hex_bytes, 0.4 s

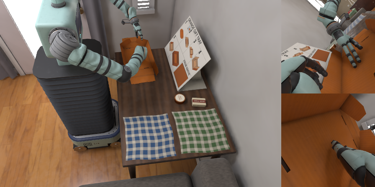R 6 1061 1067, 27 96 -7, -23 13 96, 25, tips 46 87 62, 22 121 81, 3 129 86. L -17 994 1278, 19 91 -36, -44 41 80, 45, tips 13 0 101, 13 -78 102, 5 -36 62. Base. Camera 1063, -1 79 61, 100 1 0

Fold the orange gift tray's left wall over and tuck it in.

800800800800800800E0280080080080080080080881A7F37DFA2B74583479875C720800800800800800800800800800800800800
